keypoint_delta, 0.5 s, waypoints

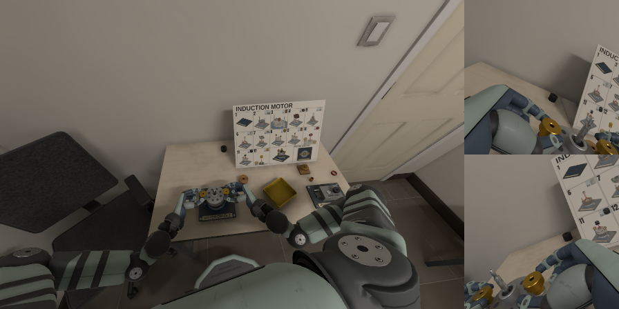R -20 547 262, -97 22 10, 11 0 99, 21, tips 13 16 104, 13 63 105, 5 36 62, -8 34 55. L -111 548 253, 86 22 46, 47 1 -88, 10, tips 14 -23 104, 14 -52 105, 5 -38 52, -8 -36 46. Base. Head -16 51. Camera 647, 0 78 63, 100 0 0

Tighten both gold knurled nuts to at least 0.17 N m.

R498502547525498407491498413t500499500i500501500m500500500r500500500 L499501499495501508504501491t504464482i507534479m500500501r500501501 B500500500
